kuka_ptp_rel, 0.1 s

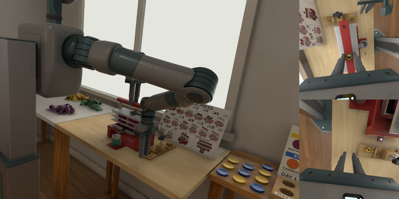R joints 74 73 -117 137 -127 67 -13, 332 -359 45, 0 0 -100, 100 -5 0, 25. L joints 92 -1 -94 101 92 -86 11, 464 -141 242, 0 0 -100, -100 1 0, 32. Torso joints 856. Base. Camera -417 -927 542, 78 59 -22, 62 -77 11

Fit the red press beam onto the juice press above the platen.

L: PTP_REL {A1 -0.43, A2 0.15, A3 -0.15, A4 0.02, A5 -0.39, A6 0.29, A7 -0.11}
L: GRIP(43.9)
